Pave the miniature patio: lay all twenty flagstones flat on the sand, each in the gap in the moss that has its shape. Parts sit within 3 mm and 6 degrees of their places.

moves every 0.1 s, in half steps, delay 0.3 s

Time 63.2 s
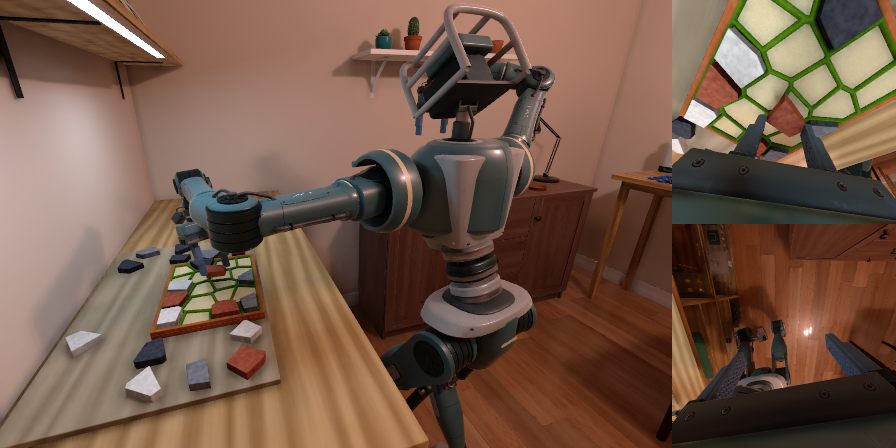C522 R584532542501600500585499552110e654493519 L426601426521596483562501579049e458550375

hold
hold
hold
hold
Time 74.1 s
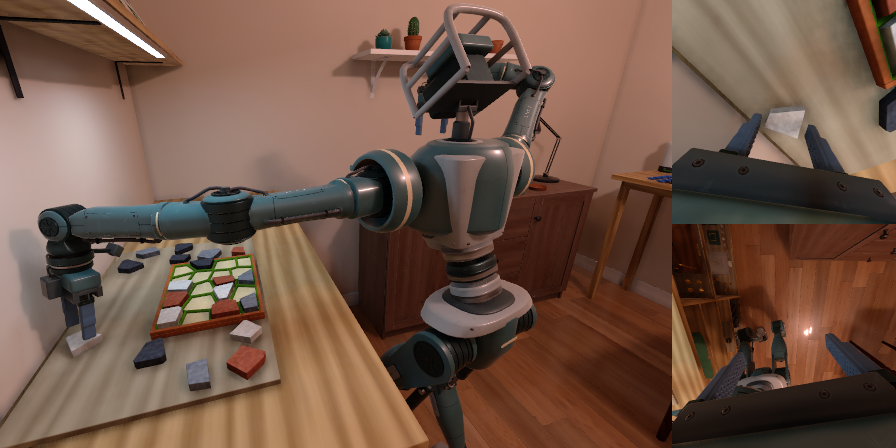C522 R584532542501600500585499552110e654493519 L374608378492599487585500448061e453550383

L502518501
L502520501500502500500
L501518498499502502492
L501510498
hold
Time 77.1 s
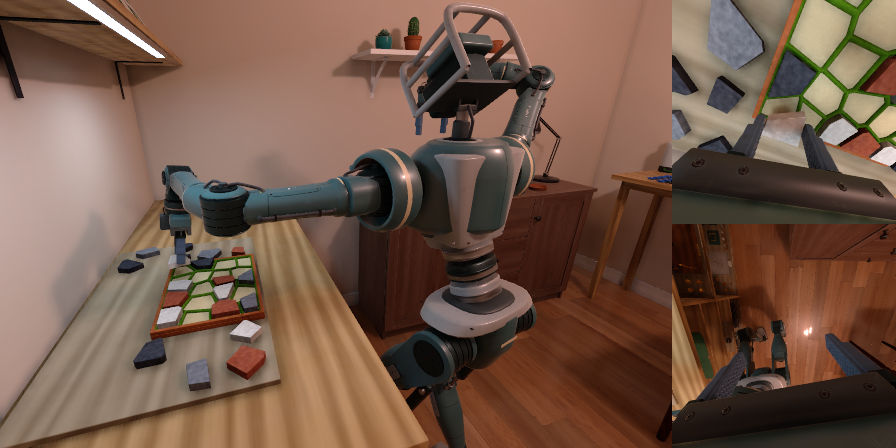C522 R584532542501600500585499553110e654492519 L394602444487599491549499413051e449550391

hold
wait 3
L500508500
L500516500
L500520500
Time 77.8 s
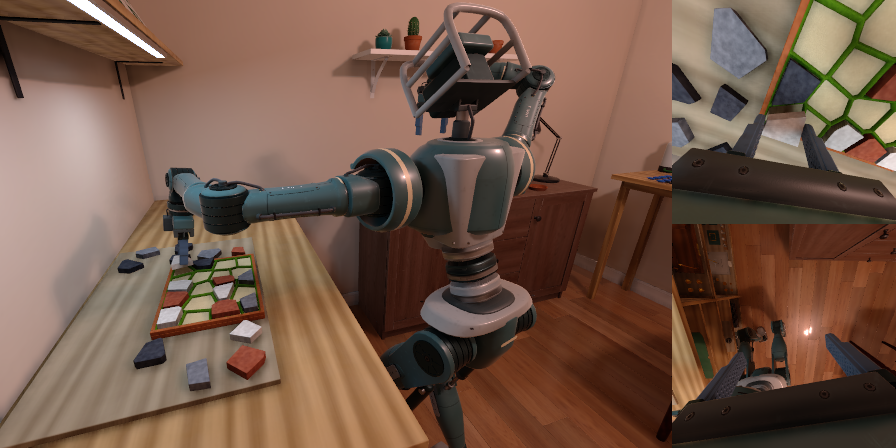C522 R584532542501600500585499552110e654492519 L395604447487599492548499412051e449550393

L500520500500498500500
L502518501
L500512500500500500510
L500504500500500500507
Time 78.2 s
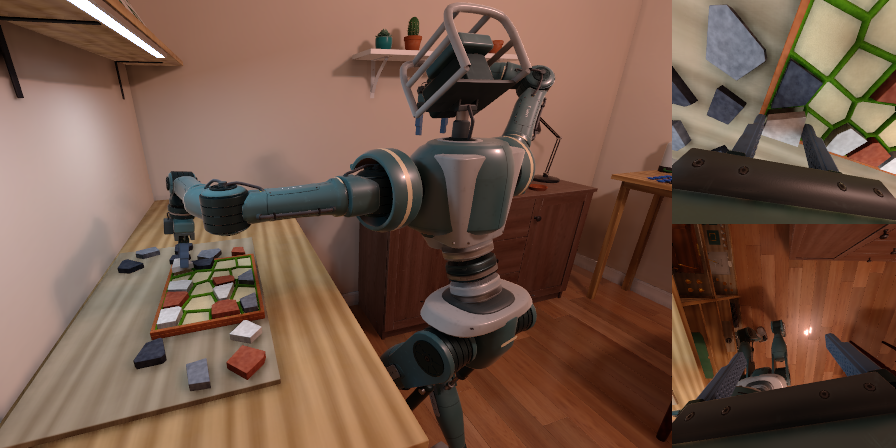C522 R584532542501600500585499552110e654492519 L395607447487599492548499412051e449550393

hold
hold
hold
hold
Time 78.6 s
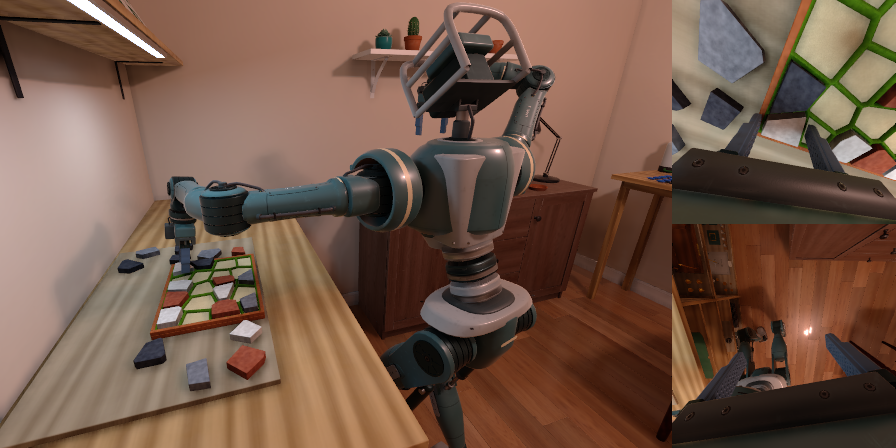C522 R584532542501600500585499552110e654492519 L395610447487599492548499413059e449551393

L500486500
L502472501500502500500
L509468510501506498500
L521474524501514496492
L541486548502526494500
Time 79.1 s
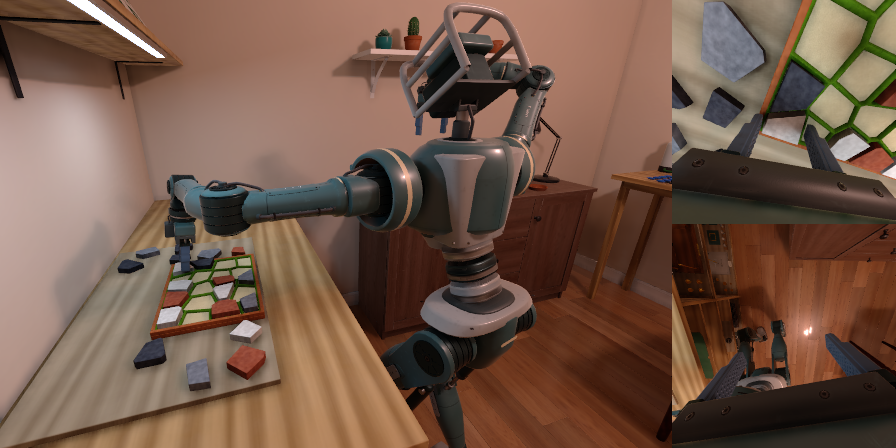C522 R584532542501600500585499552110e654492519 L395608447487599492548499412058e449551393

L560494567503536492500
L570500581503544491500
L573502584502546488500
L573510582500544487500
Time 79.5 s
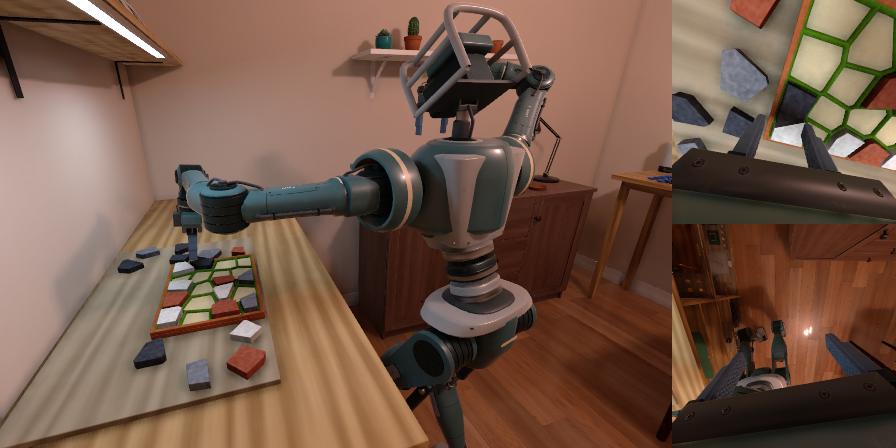C522 R584532542501600500585499552110e654492519 L401603454490599495535499406050e448550394

L568520574499542489500e488500547
L550524553500530494500
L529520533501518496500
L512516515
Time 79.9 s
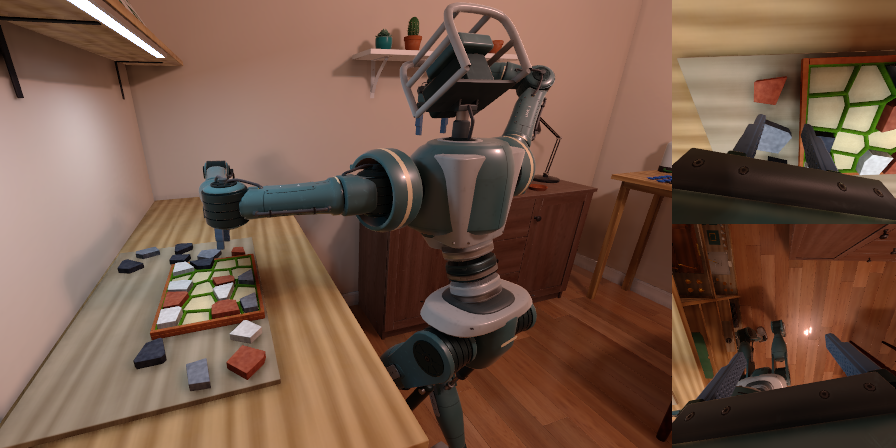C522 R584532542501600500585499552110e654492519 L415604470496600498506498400050e446551402

L503510503501502498500
hold
hold
hold
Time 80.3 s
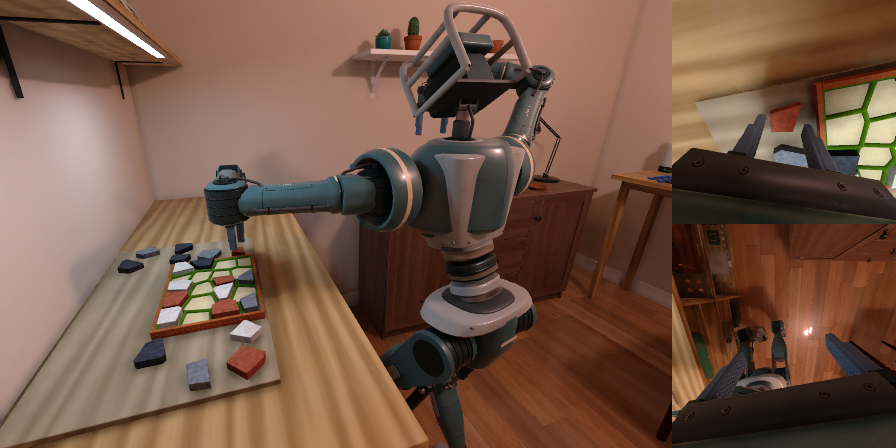C522 R584532542501600500585499552110e654492519 L423609479499600498490498401050e445551408

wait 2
L497508503500502500500
L496516505502502501500
L499520504
L499518502500500500492
L499512502
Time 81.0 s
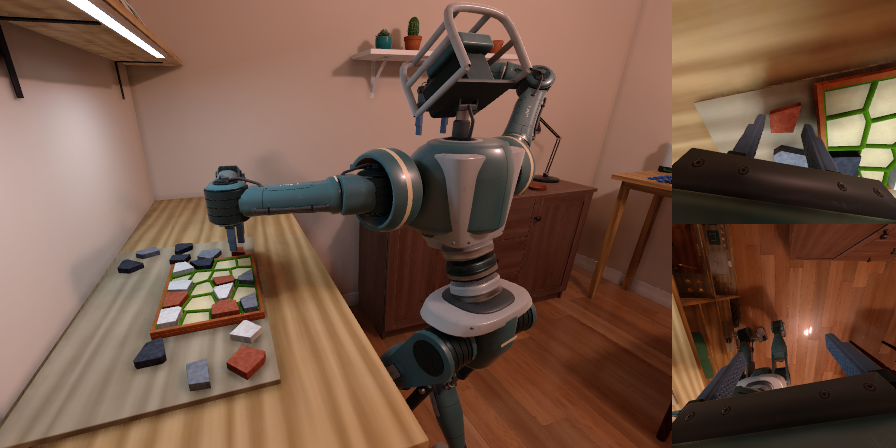C522 R584532542501600500585499552110e654492519 L422610479499600499489499401050e445552408

L500504500
L501500498500500500492
hold
hold
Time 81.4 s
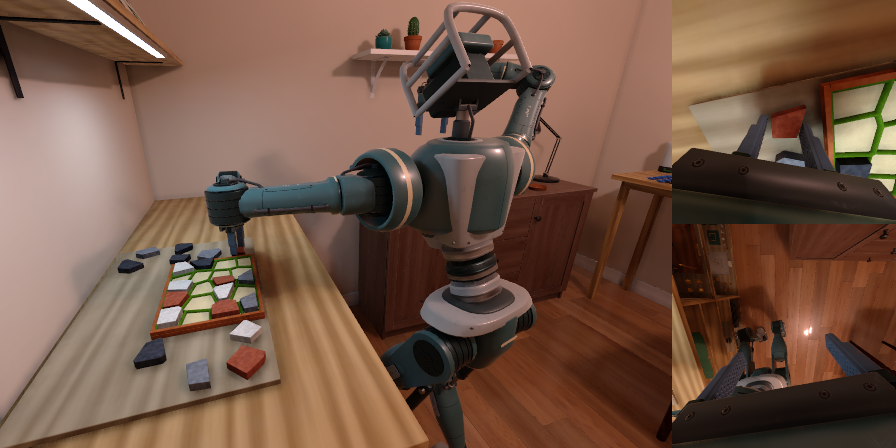C522 R584532542501600500585499552110e654492519 L422613480499600499489499401042e445553409

L500496500
L500482500500500500492
L498468499
L494458492500490500500
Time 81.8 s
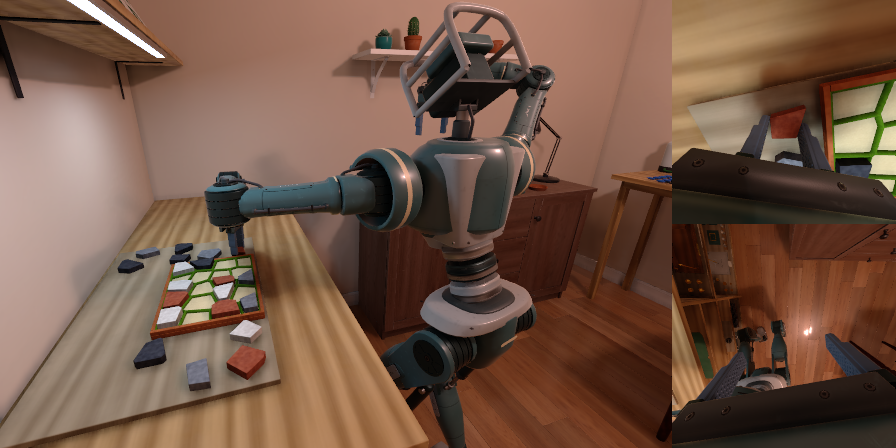C522 R584532542501600500585499552110e654492519 L422613479499600499489499401040e445553408

L488458479500476500500
L476466458500454500500
L466478438500434500500
L461488428500422500500
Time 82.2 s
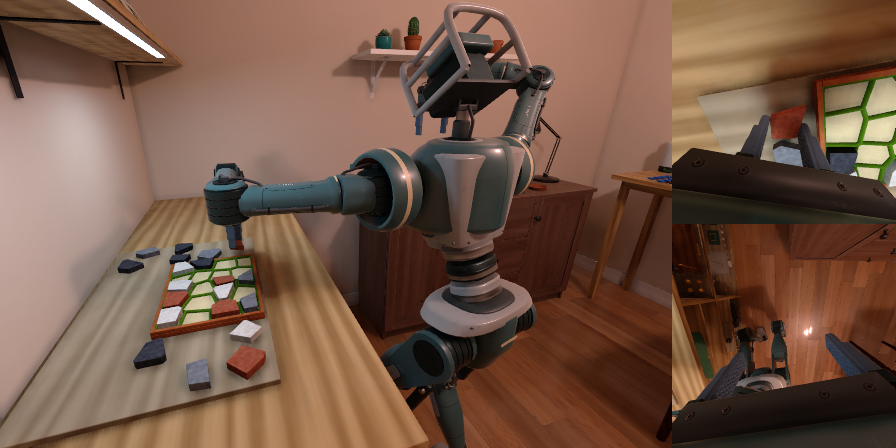C522 R584532542501600500585499552110e654492519 L422607479499600499492499400040e445551408

L458496424500418500500
L457500422500416500500
L457502422500416500500
L457500422500414500500
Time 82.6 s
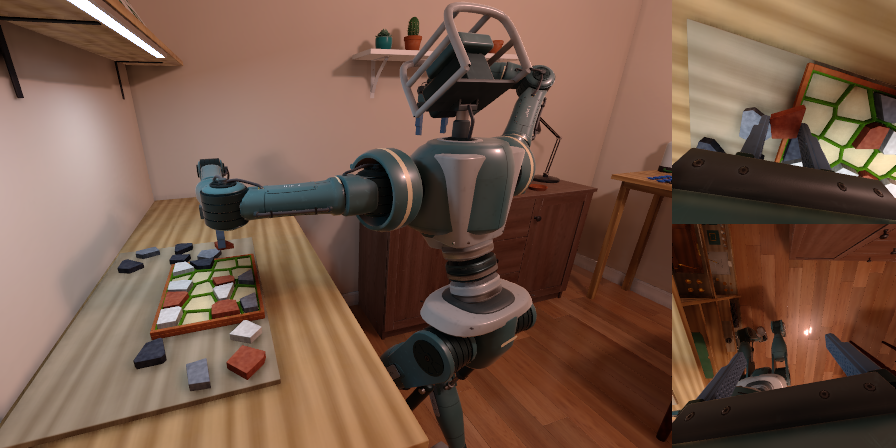C522 R584532542501600500585499552110e654492519 L414602464500600499544500410040e447550399

L458500424499416502500
L459500427497420501500
L462502432498426499500
L473506450500446500500
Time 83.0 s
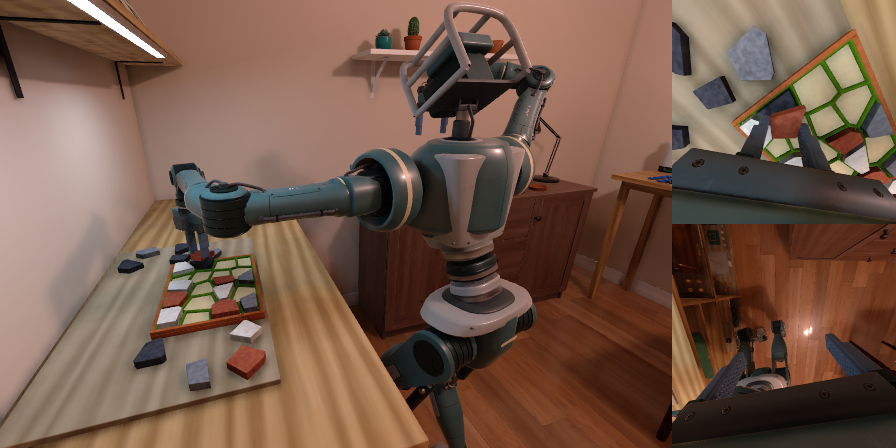C522 R584532542501600500585499552110e654492519 L405602447500600500589500455040e450550389

L484512471500468500500
L494512485500484500500
L498508495
hold
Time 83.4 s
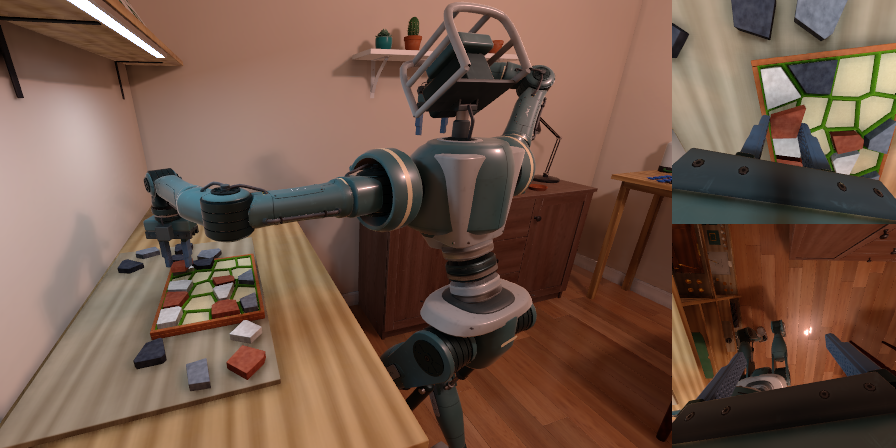C522 R584532542501600500585499552110e654492519 L398603434500600499600500501040e453549384

L501500503
hold
hold
hold
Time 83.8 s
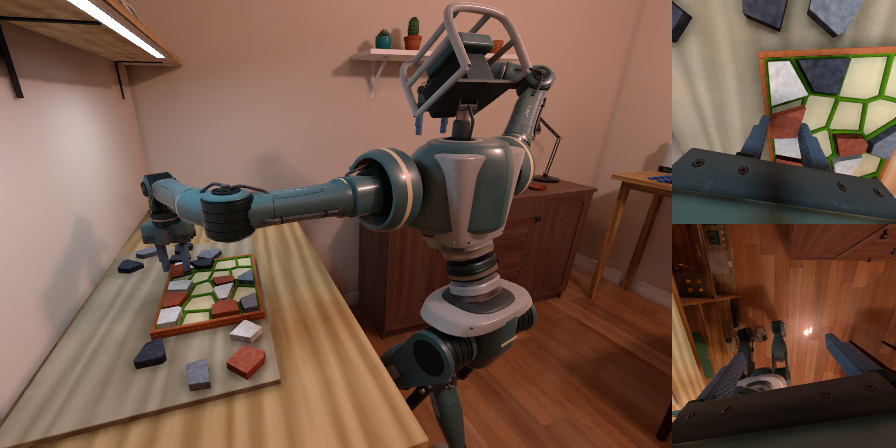C522 R584532542501600500585499552110e654492519 L397604433500600499600500505040e453549383

L500508500
L498516499
L500522500
L500522500
L500516500
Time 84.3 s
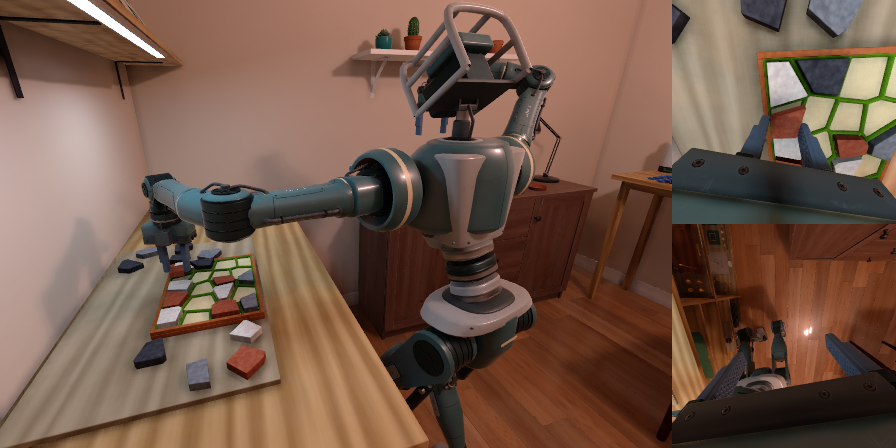C522 R584532542501600500585499552110e654492519 L397606433500600499600500505040e453549383

L500510500500500500510
L500504500500500500507
hold
hold
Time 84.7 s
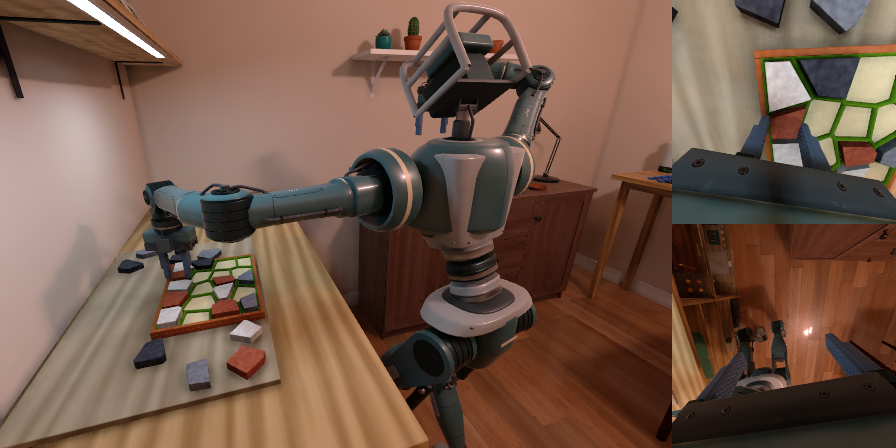C522 R584532542501600500585499552110e654492519 L397609433500600499600500505040e453550384

hold
hold
L500486500
L502474501500500500540
L511472506500500500540
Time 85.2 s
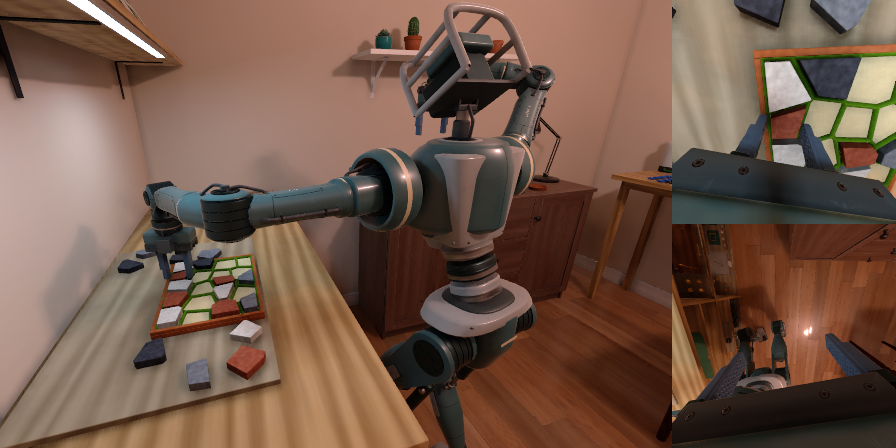C522 R584532542501600500585499552110e654492519 L397610433500600499600500505047e453550384

L523474514500500500540
L545470528500502500540
L565468539500502500540
L577466546500500500500
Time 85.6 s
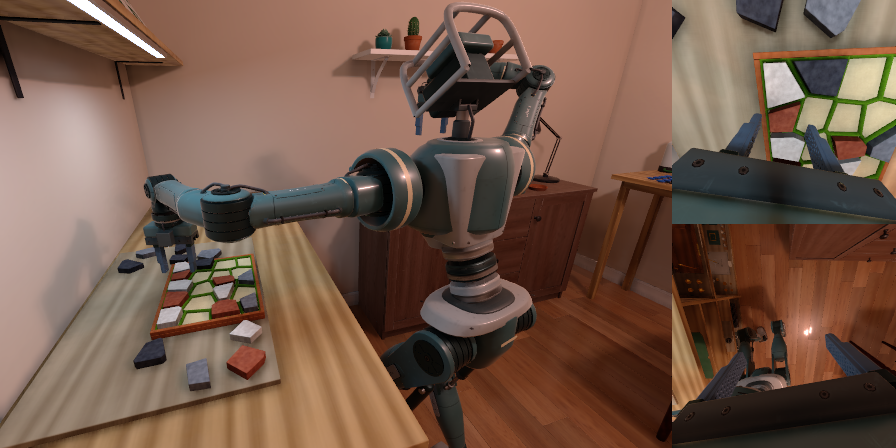C522 R584532542501600500585499552110e654492519 L399605434500600499600500505065e453549383

L582466549
L584468550
L584472550
L582472551
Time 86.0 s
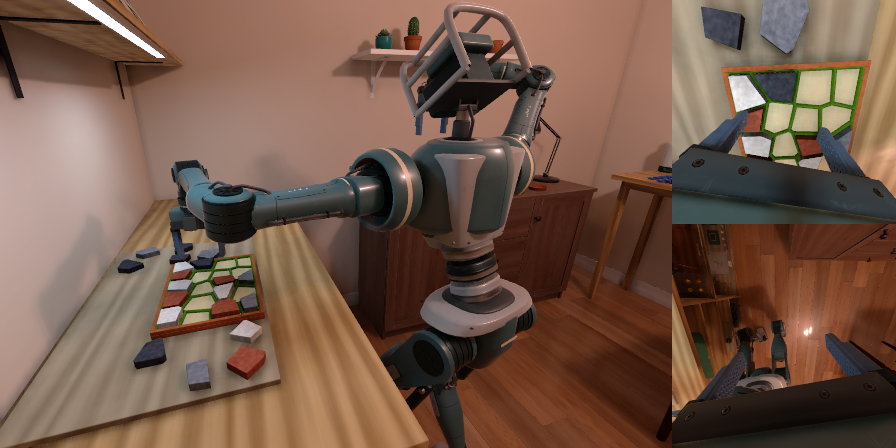C522 R584532542501600500585499552110e654492519 L413598443499600499600501505101e454549381

L584472552
L582472549
L582474549
L582474549
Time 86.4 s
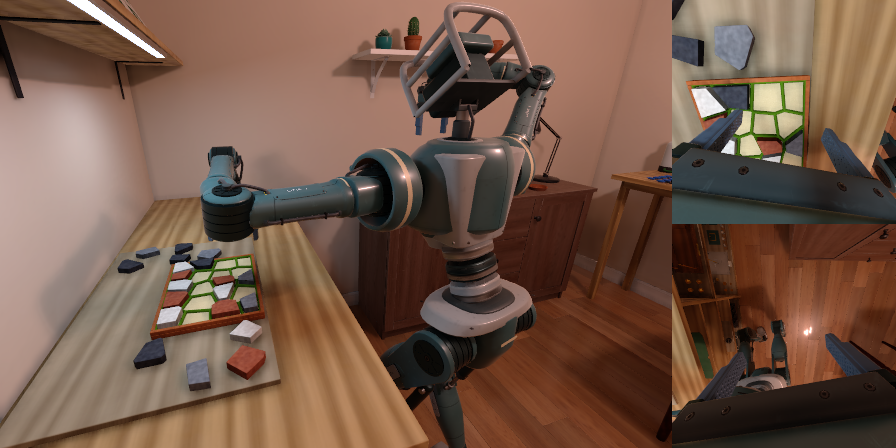C522 R584532542501600500585499552110e654492519 L431591454499600500600501505110e453548383

Re500500500 L582474551e479492556
L582474551
L582474549
L582474549
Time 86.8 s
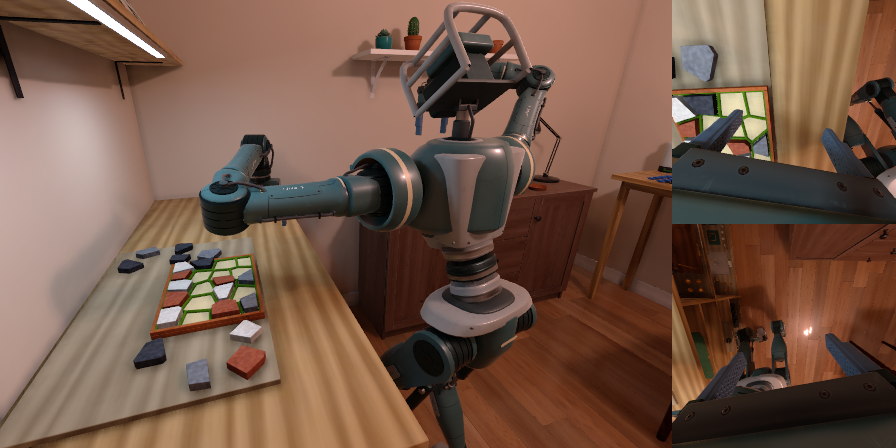C522 R584532542501600500585499552110e654492519 L447586464500600500600500505110e449549391

L581474549
L577476547
L570478543
L552484533e501482558
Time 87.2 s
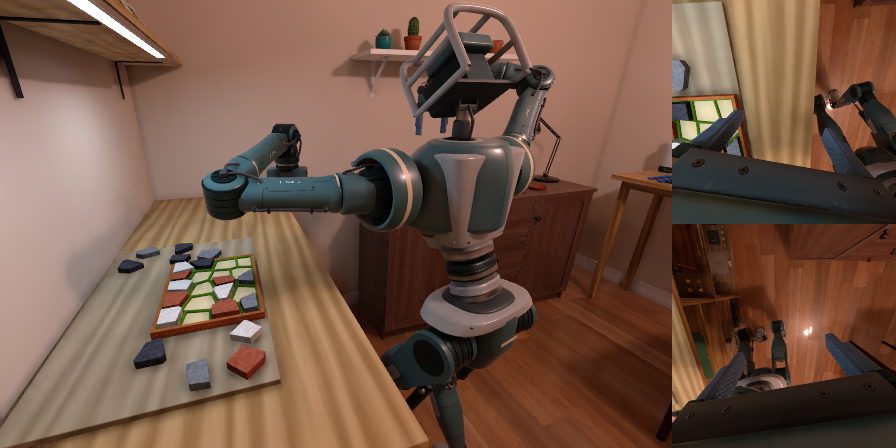C522 R584532542501600500585499552110e654492519 L466580476500600500600500505110e445547407

L533492520
L514496509
hold
L500500500
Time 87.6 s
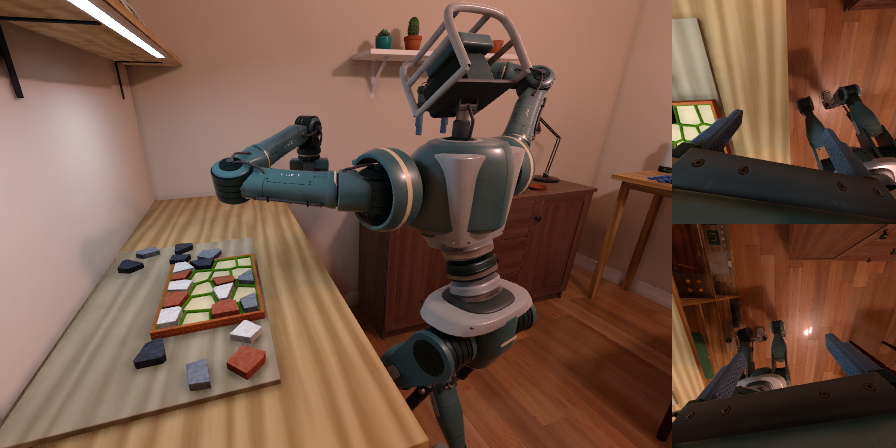C522 R584532542501600500585499552110e654492519 L481575485500600500600500505110e444544423

hold
hold
B500499502
B500498506
B500498511
